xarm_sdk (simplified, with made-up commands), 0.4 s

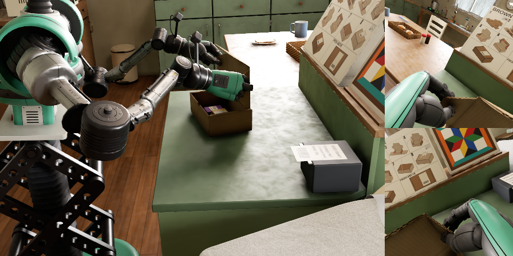R 579 -122 151, 56 67 -50, 77 -64 0, 0, tips 16 41 125, 24 56 126, 7 54 125, -10 43 56, -22 42 51. L 580 126 156, 57 -66 -49, -76 -65 0, 0, tips 13 -40 123, 24 -51 126, 6 -55 126, -10 -43 56, -22 -41 51. Base. Camera 230 -1260 567, 16 90 -42, 98 -19 -5
right.set_servo_cartesian([579.1, -122.2, 151.3, 179.8, -60.1, 50.3])
right.set_gripper_position(0)
right.move_thumb(16.2, 40.6, 124.5)
right.move_index(23.6, 56.0, 125.8)
right.move_middle(6.9, 54.2, 124.7)
right.move_ring(-10.0, 42.6, 56.0)
right.move_little(-22.0, 42.1, 50.8)
left.set_servo_cartesian([579.6, 125.9, 155.9, -179.8, -60.4, -49.6])
left.set_gripper_position(0)
left.move_thumb(13.0, -40.3, 122.9)
left.move_index(24.0, -51.5, 125.6)
left.move_middle(5.8, -54.6, 126.2)
left.move_ring(-10.0, -42.8, 55.8)
left.move_little(-21.8, -41.4, 51.1)
base.move(0.0, 0.0, 0.0)

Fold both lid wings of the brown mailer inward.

right.set_servo_cartesian([570.0, -96.9, 149.3, 180.7, -60.3, 37.7])
right.move_thumb(16.0, 53.9, 119.4)
right.move_index(22.8, 48.8, 122.8)
right.move_middle(5.9, 47.9, 122.6)
right.move_ring(-10.5, 42.1, 56.5)
right.move_little(-21.4, 41.7, 51.1)
left.set_servo_cartesian([571.8, 103.2, 155.0, -180.7, -60.9, -36.6])
left.move_thumb(17.0, -48.6, 120.3)
left.move_index(22.0, -44.2, 122.7)
left.move_middle(5.3, -46.7, 122.3)
left.move_ring(-10.2, -42.3, 56.0)
left.move_little(-21.3, -40.9, 51.6)
base.move(-0.1, 0.0, 0.0)
